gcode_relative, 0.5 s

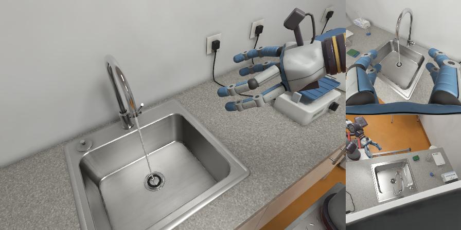R 626 283 366, 74 48 -47, 56 -83 4, 110, tips 18 -64 147, 18 63 147, -18 63 147, -18 -63 147. Camera 380 563 602, 66 -33 -67, -51 -86 -8

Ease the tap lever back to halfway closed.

G91 G1 X79.0 Y14.6 Z-56.2 A-1.7 B10.4 C-8.4 S98.1
M100 (thumb) 0.0 5.8 0.1
M100 (index) 0.0 -5.8 0.0
M100 (middle) 0.0 -5.8 0.0
M100 (ring) 0.0 5.8 -0.1
